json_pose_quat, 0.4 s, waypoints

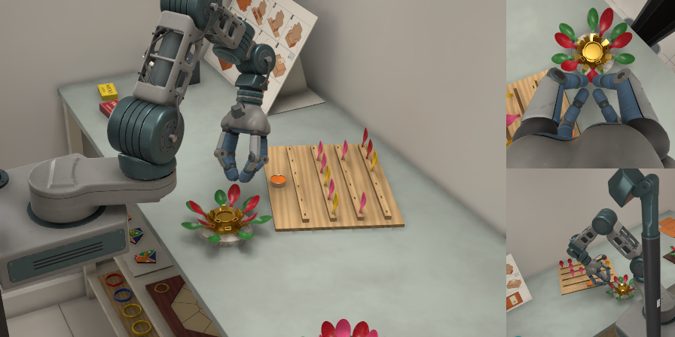R 453 7 95, -36 -39 -85, -8 92 -39, 19, tips 0 -19 155, 18 0 156, 0 19 155, -18 0 155. Base. Camera -285 -1374 1085, 42 74 -53, 88 -48 1
{"arm": {"position": [0.453, 0.007, 0.095], "rotation": [0.188, 0.000, -0.961, 0.205], "gripper": 0.019, "thumb": [0.000, -0.019, 0.155], "index": [0.018, 0.000, 0.156], "middle": [0.000, 0.019, 0.155], "ring": [-0.018, 0.000, 0.155]}, "base": [0.000, 0.000, 0.000]}

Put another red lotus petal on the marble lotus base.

{"arm": {"position": [0.582, 0.022, 0.126], "rotation": [0.045, -0.194, -0.964, 0.176], "gripper": 0.027, "thumb": [0.000, -0.023, 0.157], "index": [0.023, 0.000, 0.158], "middle": [0.000, 0.023, 0.157], "ring": [-0.023, 0.000, 0.157]}}
